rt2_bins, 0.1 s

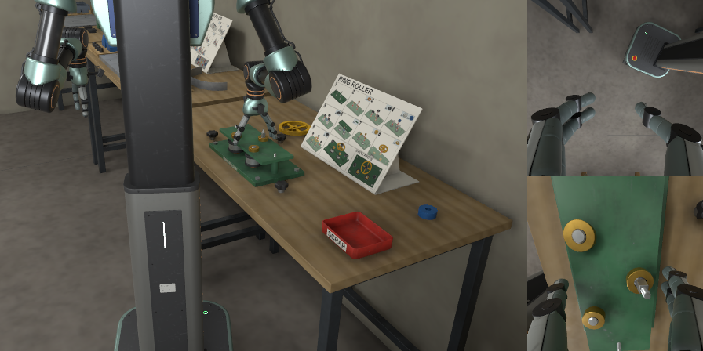R 221 -303 948, 0 0 -100, 37 -93 0, 126, tips 0 -76 146, 12 74 147, -12 74 147. L 284 271 1041, 0 0 -100, -95 -33 0, 55, tips 0 37 145, 12 -35 147, -12 -36 147. Base. Camera -1534 -87 1687, 89 -13 -45, -13 -99 3

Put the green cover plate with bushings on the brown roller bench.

0 128 128 126 128 128 128 0 128 128 128 128 128 128 128 128 128 128 128 128 128 128 128 141 128 128 128 128 128 128 128 128 128 128 128 128
